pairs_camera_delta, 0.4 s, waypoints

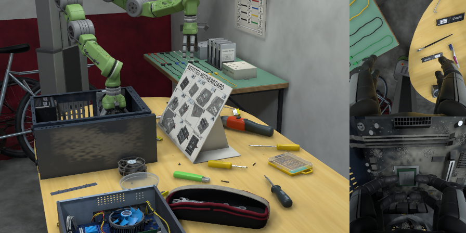R -244 49 2026, 1 94 34, -96 11 -27, 30, tips 18 -25 132, 18 22 131, -18 10 126, -18 -10 126. L 77 -316 2426, 2 94 34, -18 33 -92, 126, tips 18 74 147, 18 -74 147, -18 -74 147, -18 74 147. Base. Camera 759, -2 -94 -34

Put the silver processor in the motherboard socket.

R: position x=+0 y=+2 z=+1 grip=-15 thumb thumb_x=+0 thumb_y=+7 thumb_z=-4 index index_x=+0 index_y=-11 index_z=-4 middle middle_x=+0 middle_y=+0 middle_z=+0 ring ring_x=+0 ring_y=+0 ring_z=+0 | L: position x=+0 y=+0 z=+0 | base forward=+0 left=+0 turn_left=+0.0
